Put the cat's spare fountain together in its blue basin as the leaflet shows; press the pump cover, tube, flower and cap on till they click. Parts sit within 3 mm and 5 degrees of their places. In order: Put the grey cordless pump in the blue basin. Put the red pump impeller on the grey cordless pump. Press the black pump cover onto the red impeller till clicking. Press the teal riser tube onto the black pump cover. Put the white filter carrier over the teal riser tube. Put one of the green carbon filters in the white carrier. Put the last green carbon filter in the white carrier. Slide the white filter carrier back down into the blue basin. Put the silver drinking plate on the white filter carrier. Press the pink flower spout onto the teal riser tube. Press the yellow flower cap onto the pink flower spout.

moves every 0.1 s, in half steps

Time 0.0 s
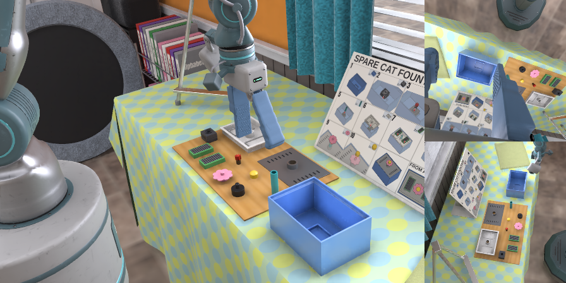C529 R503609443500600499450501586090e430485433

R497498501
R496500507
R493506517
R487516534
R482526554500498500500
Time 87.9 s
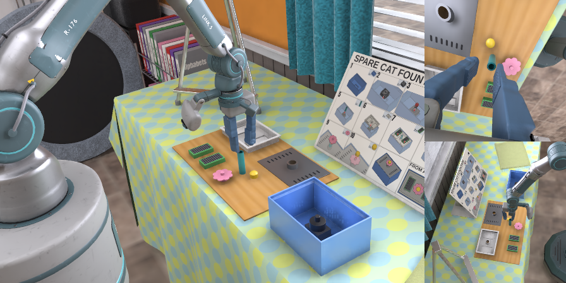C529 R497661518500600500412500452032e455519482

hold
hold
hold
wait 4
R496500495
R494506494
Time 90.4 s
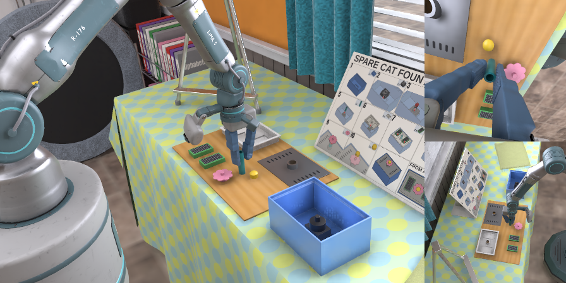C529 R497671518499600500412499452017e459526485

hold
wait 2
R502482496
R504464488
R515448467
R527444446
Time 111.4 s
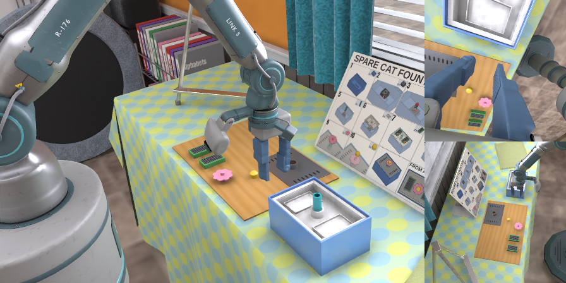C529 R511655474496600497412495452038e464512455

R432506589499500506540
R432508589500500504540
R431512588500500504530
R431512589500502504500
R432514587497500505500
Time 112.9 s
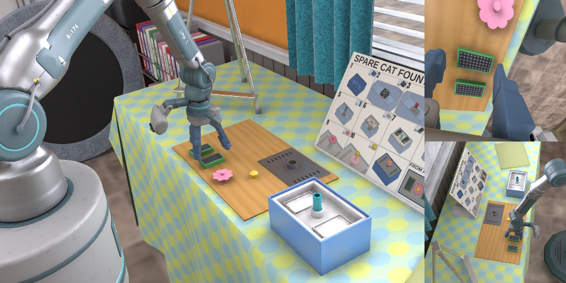C529 R468674532488599492413486453082e446528498

R498504499
hold
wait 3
R502498496
R502498495
hold
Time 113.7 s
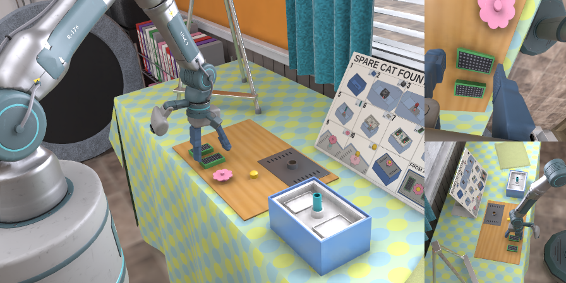C529 R469674532488599493413486453082e446529498

hold
R499496497
hold
R499502497
R500510500502500501500
R500516500
R501516498
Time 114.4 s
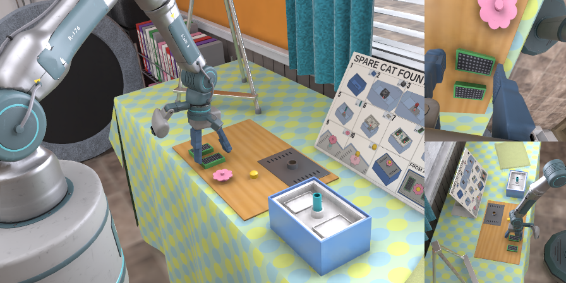C529 R469676532487599493413486453082e447530498

R501512498
R500508500
R500504500
R501502498
hold
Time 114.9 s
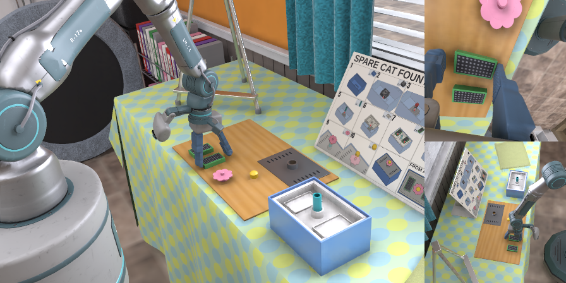C529 R469679533487599493413486453082e448532499

hold
R499496497500500500483
hold
hold
R500498500
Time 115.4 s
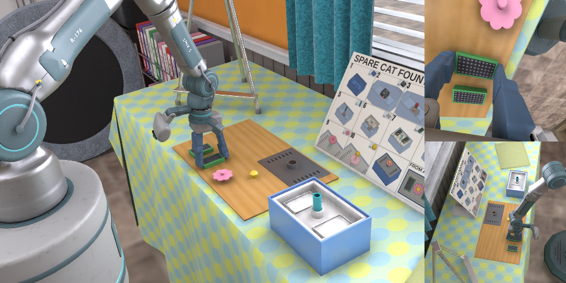C529 R469679533487599493413486453069e448532499

hold
hold
R501484494
R505468489
R518456469
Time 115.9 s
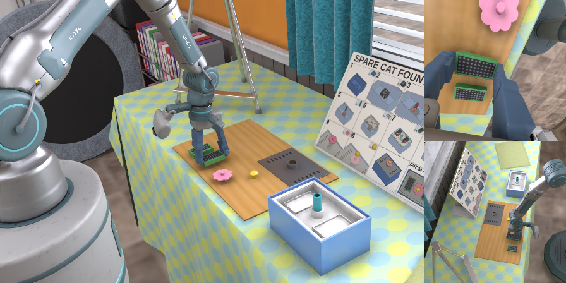C529 R470675532488599494413486453069e448530498

R535454448
R546454427
R553456417
R555460413
R556462411
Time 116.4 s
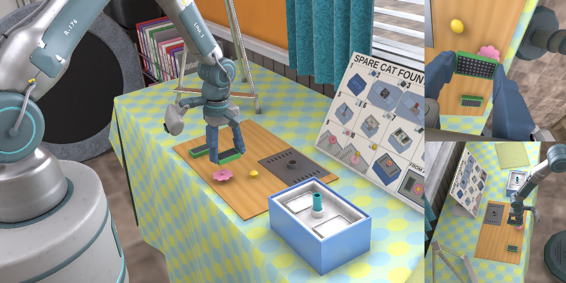C529 R483665512487599494413486453069e454520484

R556464411
R556466409
R556466409
R556468409
R558468410
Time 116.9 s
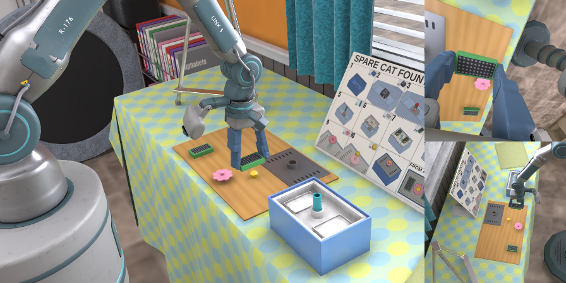C529 R498656488487599494413486453069e460513467

R558468410
R558468410
R557470412499500497500
R556474411
R557474409
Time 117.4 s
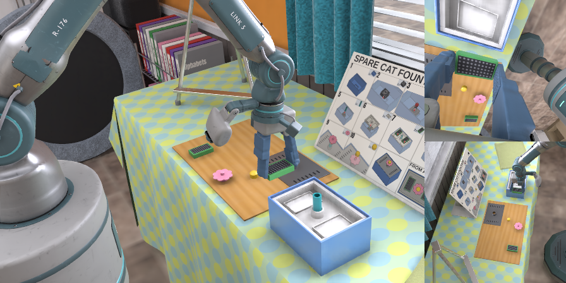C529 R512650467487599494413486453069e464510452

R557476409
R558480410
R558486410
R559496410
R555514413
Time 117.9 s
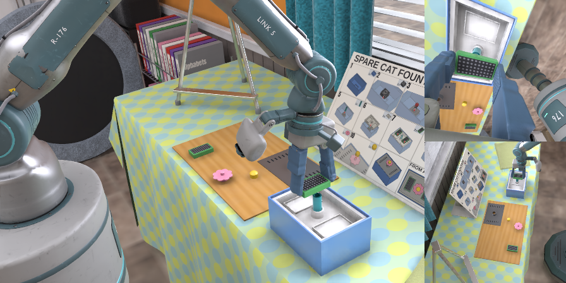C529 R529646440487599494413486453069e470513438

R549532421
R535550443
R521558468
R508548488
R501530498
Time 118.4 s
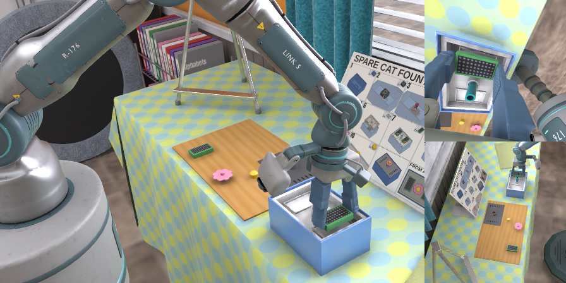C529 R536659429487599493413486453069e479524431

R497512501
hold
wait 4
R497498503
hold
hold
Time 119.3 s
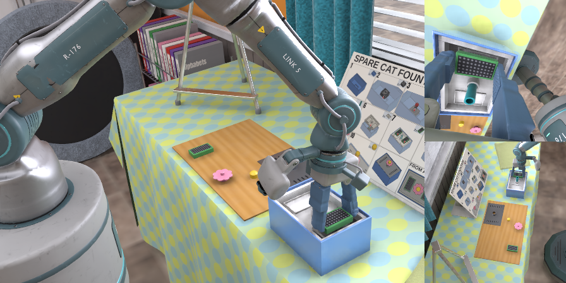C529 R536660430488599493413486453069e480525431

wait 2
R496500500
R496504500501500498500
R496506500
R497504501
R497502501
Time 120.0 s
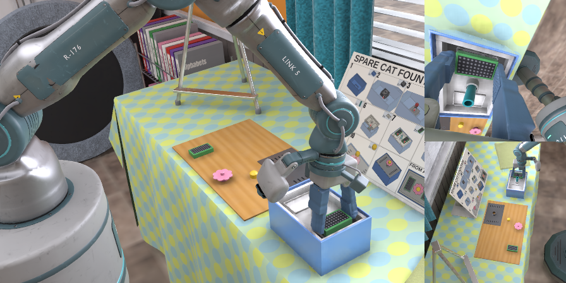C529 R536662430488599494413487453069e480526431

R497502501
R497502501
R497502501
R497500501
R497500501
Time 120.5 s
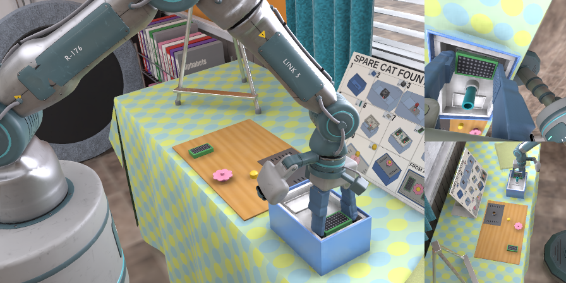C529 R536663430488599494413487453069e480527431

hold
hold
hold
R497498501498500499510
hold
R497496501500500500500
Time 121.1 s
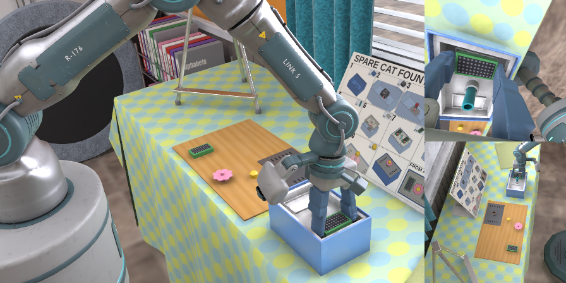C529 R536663430488599493413486453070e481527432

R496494500
R497484501501500498497
R497468503
R489458515
R474460537500500500500
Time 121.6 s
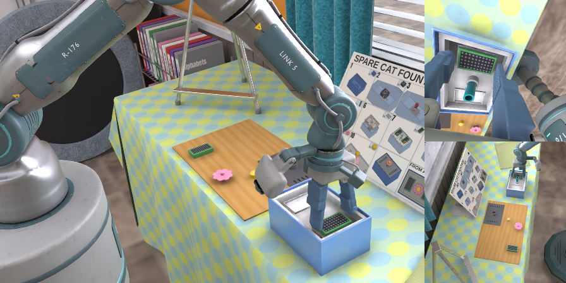C529 R535658431489599493413487453071e478523432

R459470560
R448480580
R442488588
R439494591
R438498592
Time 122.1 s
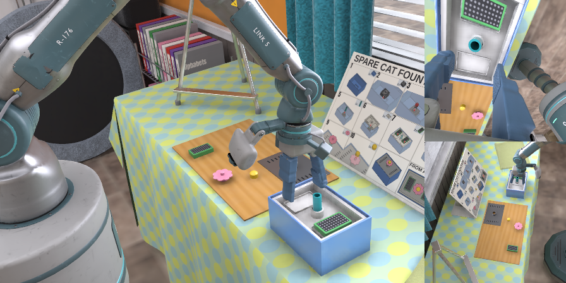C529 R522654451489599493413487453071e471515444

R438500592
R440502593
R438504592
R438506592501500503511
R439506591
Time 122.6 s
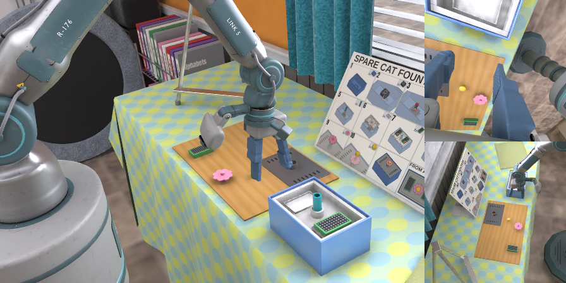C529 R507655475489599493413487453071e464513458

R441508592
R441510592
R439510591
R440510589
R440512589
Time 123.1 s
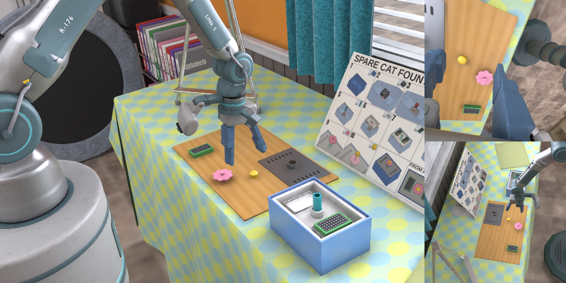C529 R491658500488599492413486453082e456514474

R441514592
R441514592
R442514590
R442516588
R444518589
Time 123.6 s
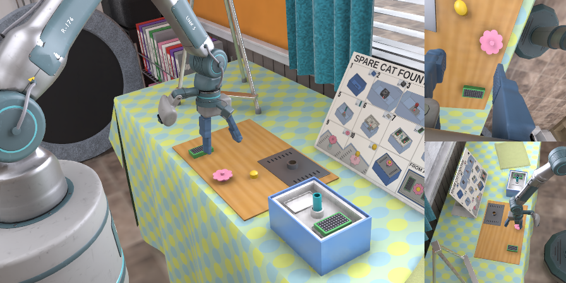C529 R478662522488599492413486453082e448519489

R442522588
R443524586
R447528579
R457532566
R470530546
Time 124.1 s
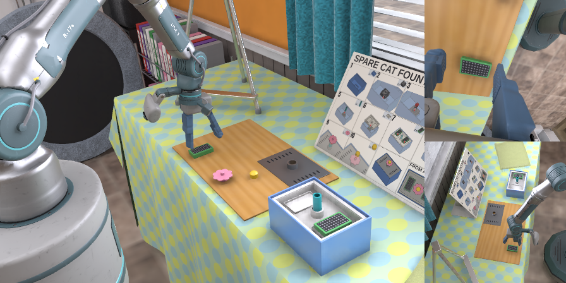C529 R462670546488599492413486453082e440529503

R485524524
R494516508
R497506501502500501500
hold
hold
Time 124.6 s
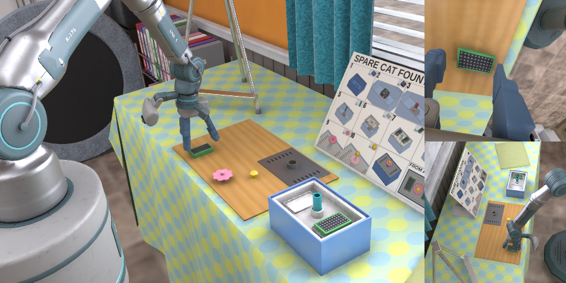C529 R460674550488599493413486453082e439533506

hold
hold
R502498496
R502498495
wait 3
R499504497
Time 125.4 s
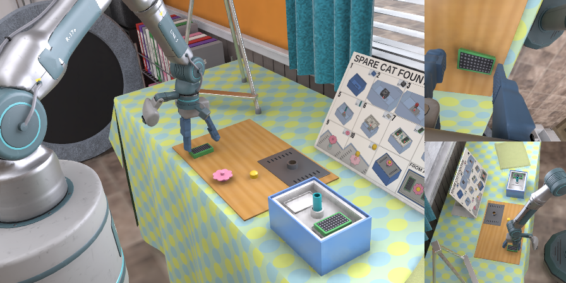C529 R460674549488599493413486453082e439533506

R497510497
R497516497
R498514499
R499512497
R501508498
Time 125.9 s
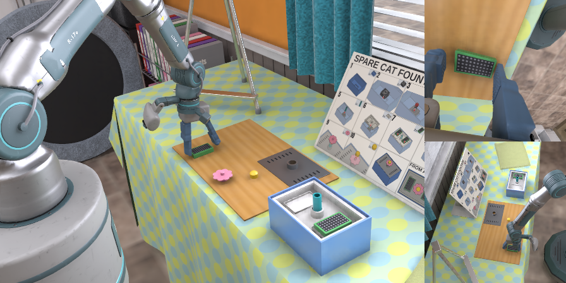C529 R460678549488599493413486453082e440536507

hold
R503498499
R501498498501500503483
hold
R499498497500500500500
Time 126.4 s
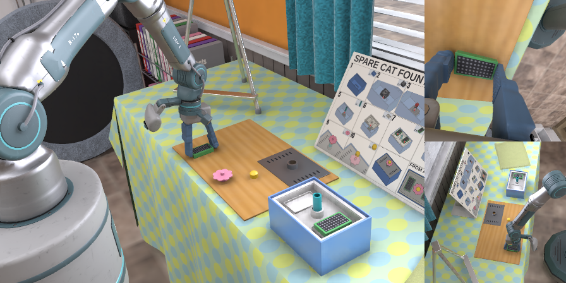C529 R461679549487599493413485453069e441537507

hold
hold
hold
R502482496
R505468489
